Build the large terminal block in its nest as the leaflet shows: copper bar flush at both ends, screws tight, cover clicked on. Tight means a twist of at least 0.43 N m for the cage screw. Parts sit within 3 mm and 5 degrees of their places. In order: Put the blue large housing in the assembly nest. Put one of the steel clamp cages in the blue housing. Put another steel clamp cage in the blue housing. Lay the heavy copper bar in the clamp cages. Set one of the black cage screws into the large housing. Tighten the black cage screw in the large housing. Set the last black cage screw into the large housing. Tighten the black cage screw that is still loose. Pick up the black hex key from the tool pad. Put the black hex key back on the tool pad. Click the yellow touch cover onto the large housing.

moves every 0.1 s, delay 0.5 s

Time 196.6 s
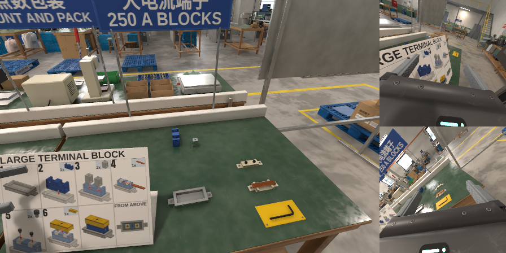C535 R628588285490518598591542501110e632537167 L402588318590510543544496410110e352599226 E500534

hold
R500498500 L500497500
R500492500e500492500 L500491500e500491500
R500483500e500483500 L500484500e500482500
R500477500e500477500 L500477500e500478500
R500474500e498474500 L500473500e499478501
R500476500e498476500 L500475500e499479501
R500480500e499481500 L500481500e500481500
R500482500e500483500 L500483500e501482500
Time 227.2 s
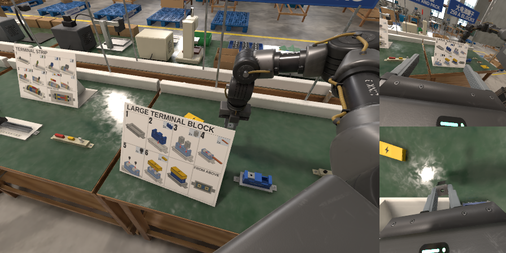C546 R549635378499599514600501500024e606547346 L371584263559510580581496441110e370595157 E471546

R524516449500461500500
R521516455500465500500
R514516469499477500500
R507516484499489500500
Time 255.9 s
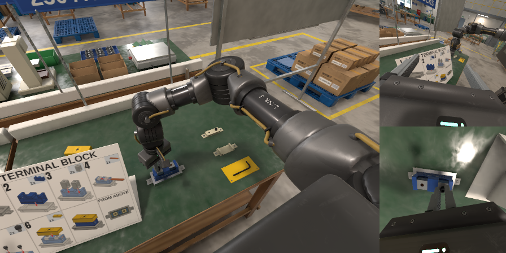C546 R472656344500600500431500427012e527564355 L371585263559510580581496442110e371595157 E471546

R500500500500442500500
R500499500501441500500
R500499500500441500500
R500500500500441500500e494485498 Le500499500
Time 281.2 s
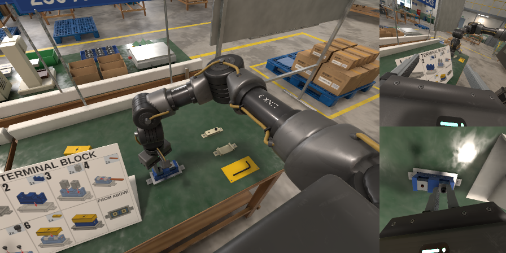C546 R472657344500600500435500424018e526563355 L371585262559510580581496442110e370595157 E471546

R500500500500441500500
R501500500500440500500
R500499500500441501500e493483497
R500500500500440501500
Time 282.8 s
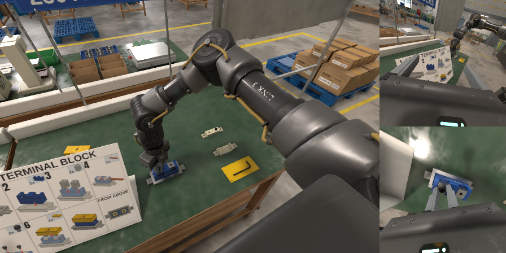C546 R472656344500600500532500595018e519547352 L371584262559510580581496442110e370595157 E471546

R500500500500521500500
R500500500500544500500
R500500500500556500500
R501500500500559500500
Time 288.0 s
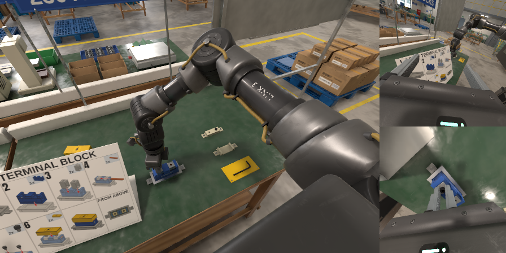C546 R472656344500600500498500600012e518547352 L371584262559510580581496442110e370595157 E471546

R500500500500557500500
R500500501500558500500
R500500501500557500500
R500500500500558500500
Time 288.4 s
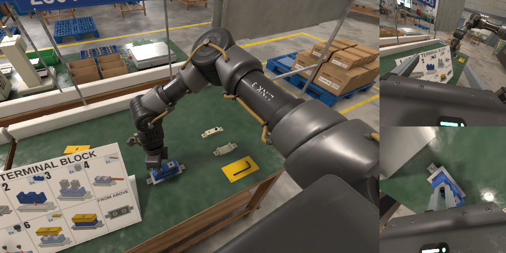C546 R472656344500600500519500598012e520550353 L371584263559510580581496442110e370595157 E471546

R501500500501558500500e504509501
R501500501501558500500
R501500501500558500500
R501500501500557500500
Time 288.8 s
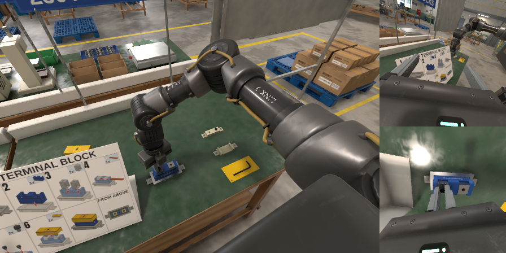C546 R472656344500600499586500550012e523556354 L371584262559510580581496442110e370595157 E471546

R501500500500558499500e501503500
R501500500500559499500e498500499
R501500500500558499500e498498499
R501500500500558500500e500499500
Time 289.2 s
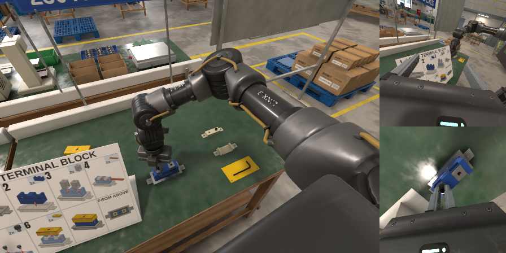C546 R472657344499600500594501466012e526562355 L371585263559510580581496442110e371595157 E471546

R502500500500558500500e499499500
R502500501500558500500e499500500
R501500500500556500500
R501500500500539500500
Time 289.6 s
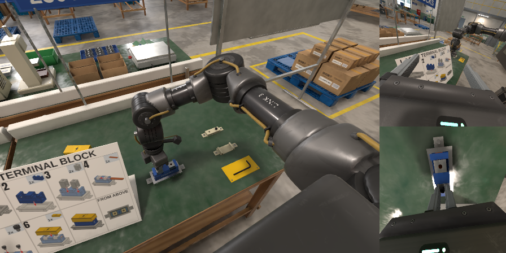C546 R472657344500600500535500406012e526563354 L371585262559510580581496442110e371595157 E471546

R500500501500516500500
hold
hold
R501500501500500500510
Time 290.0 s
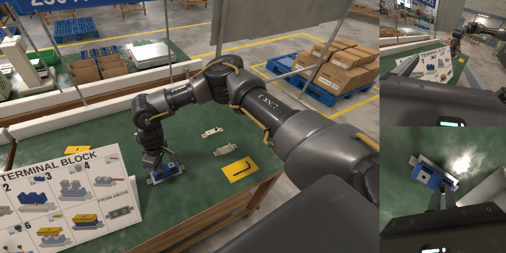C546 R472657344500600500451500413012e526564355 L371585263559510580581496442110e371595157 E471546

hold
hold
hold
hold
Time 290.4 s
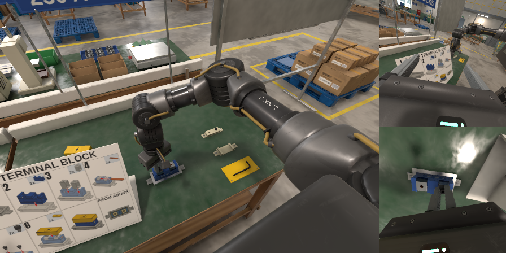C546 R472657344500600500432500427011e527565355 L371585263559510580581496442110e371595158 E471546

hold
hold
hold
R502489502500499500503e500484502
R507478507500495500500e503470505
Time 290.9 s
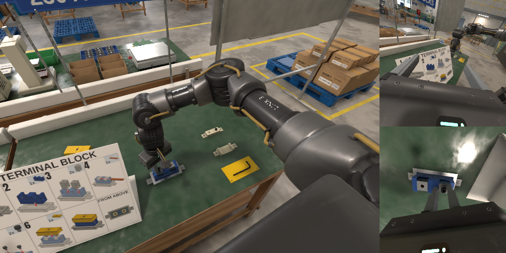C546 R472657344500600500432500427021e527565354 L371585262559510580581496442110e370595157 E471546

R519478520500482500500e519471508 Le500500500
R533484532500468500500e534477511
R540488540500461500500
R544491543500459500500
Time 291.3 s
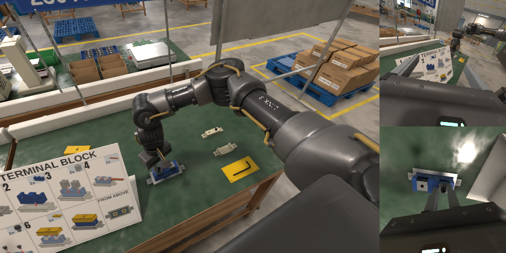C546 R472656344500600500432500427021e527563355 L371585262559510580581496442110e370595157 E471546

R542493543500459500500
R542496542500459500500
R541499542500458500500
R542503542500458500500
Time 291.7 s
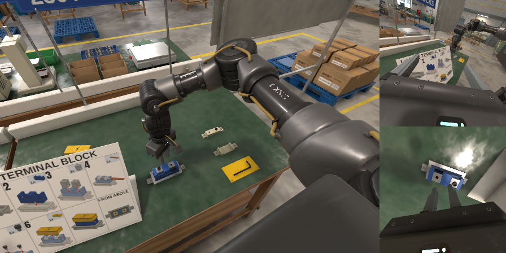C546 R482647355500600501460501408024e539551359 L371584263559510580581496441110e371595158 E471546

R543507543501458500500
R542510543501458500500
R541513542501458500500e515513500
R540515541501459500500e512521500
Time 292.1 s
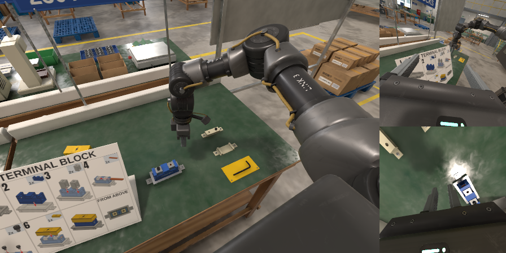C546 R500645373499600500520500402024e555546360 L371584262559510580581496442110e370595157 E471546

R539517537500461499500e504524500
R534517534501465500500e499521501
R523519522501477500500e497520499
R511517511501489500500
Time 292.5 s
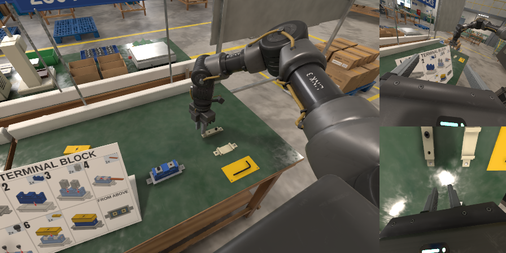C546 R519648391499600500574500433024e562548360 L371584262559510580581496442110e370595157 E471546

R502510504
hold
R500500499
hold
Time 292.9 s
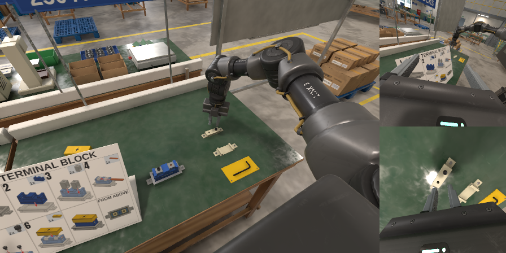C546 R535656406499600500598500480024e563558360 L371584262559510580581496442110e370595157 E471546

R500500500
hold
hold
hold
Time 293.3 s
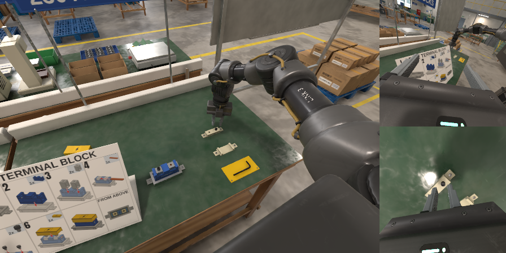C546 R536659408499600500599501486024e562560360 L371584262559510580581496442110e370595157 E471546

R500509500
R500518500500500499500
R500520500
R500517500
R500511500
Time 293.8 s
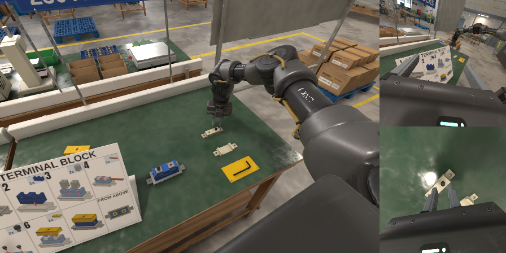C546 R536659408499600500599501486024e562560360 L371584262559510580581496442110e370595157 E471546

R500505500500500500500
hold
hold
R500500500500500500475
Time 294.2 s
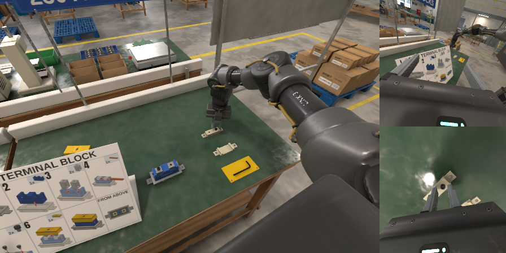C546 R536666408500600500599500486024e559566359 L371584262559510580581496442110e370595157 E471546

hold
hold
hold
hold
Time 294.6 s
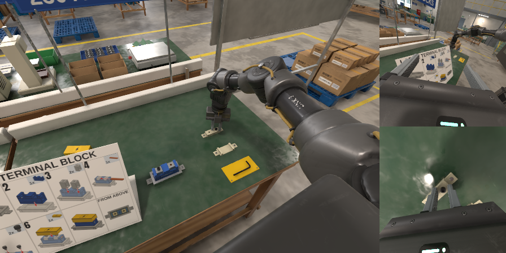C546 R536668408500600500599500486024e558567359 L371584263559510580581496442110e370595157 E471546

hold
hold
hold
R500488500
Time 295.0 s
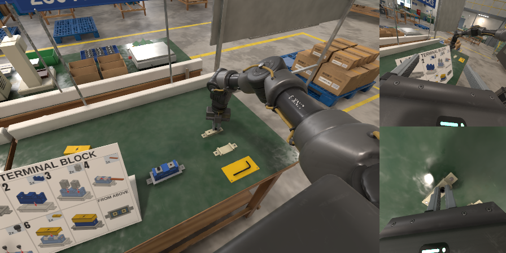C546 R536668408500600500599500486012e558567359 L371584262559510580581496442110e370595157 E471546

R500477499500499500500
R496474494500492500500
R489477487500482500500
R480484477499467500500e506482501
R472491468499454500500e503486500
R468495464500448500500
R466494463500446500500
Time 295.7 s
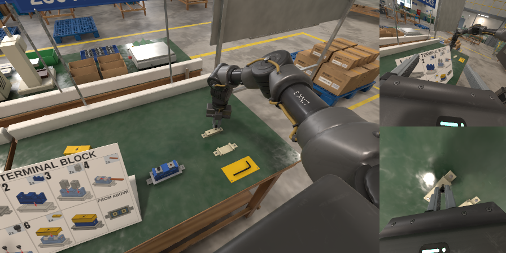C546 R535661407500600500600500491012e561561360 L371584262559510580581496442110e370595157 E471546

R467494462499446500500e490492501
R467494463499446500500
R467495463499446500500
R468495463499446500500e480491500
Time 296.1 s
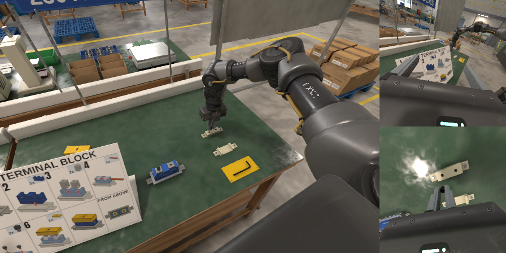C546 R526656397501600500591499541012e563555360 L371584262559510580581496441110e370595157 E471546

R467495463499446501500e479494499
R467495463499447501500e475493498
R467494463500446500500
R468494464500447500500
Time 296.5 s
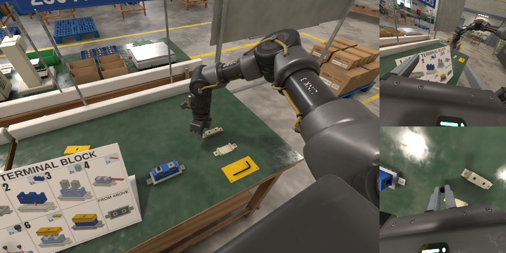C546 R510654379501600501522499598012e556549360 L371585262559510580581496442110e370595157 E471546

R470496466500450500500
R474497470500455500500
R482504479499469500500
R491509490499485500500
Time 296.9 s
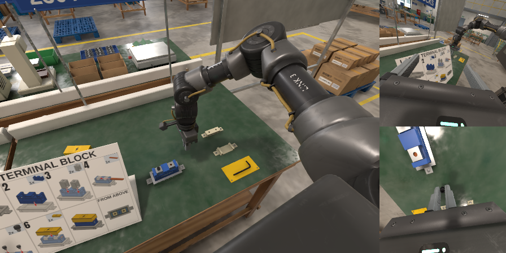C546 R495651363500600501444499583012e545545359 L371584262559510580581496442110e370595157 E471546

R497508496
hold
hold
hold
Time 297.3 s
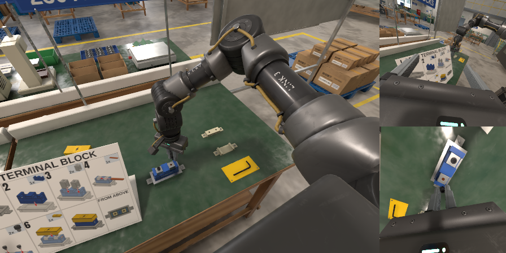C546 R484650351500600500405500532012e532543357 L371584263559510580581496442110e371595158 E471546

hold
hold
hold
hold
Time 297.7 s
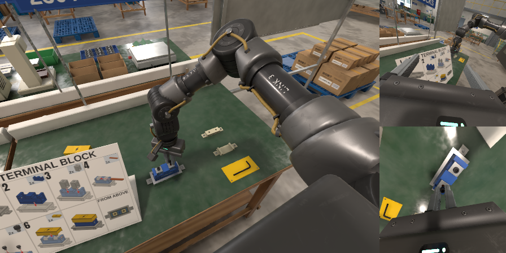C546 R483653349500600500404500528012e531544356 L371584262559510580581496442110e370595157 E471546

R500502500
R499504500
R500504500
R500504500
R501504500
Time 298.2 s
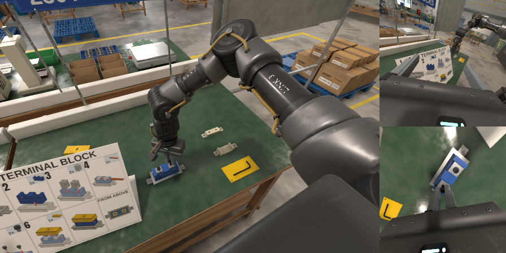C546 R483652349500600500404500529012e531544356 L371584262559510580581496442110e370595157 E471546

R501503500
hold
R500501500
hold
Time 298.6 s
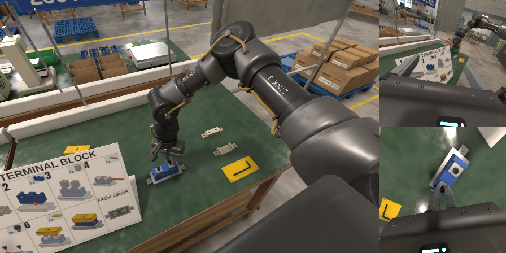C546 R483654349500600500404500529012e530546356 L371584262559510580581496442110e370595157 E471546

hold
R500501500500524500500
R500501500500549500500
R500501500500559500500e505512501
R500501500500560500500
R500501500500560500500
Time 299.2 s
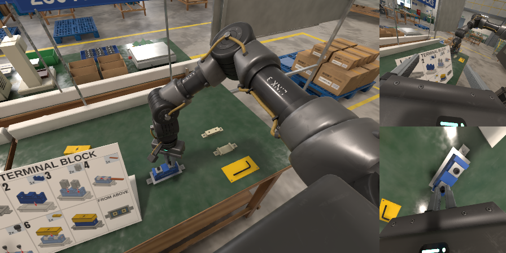C546 R483655350500600500404500529012e530546356 L371584263559510580581496442110e370595158 E471546

R500501500500561500500
R499501500500560500500
R499501500500560500500e504512501
R499501500500561501500
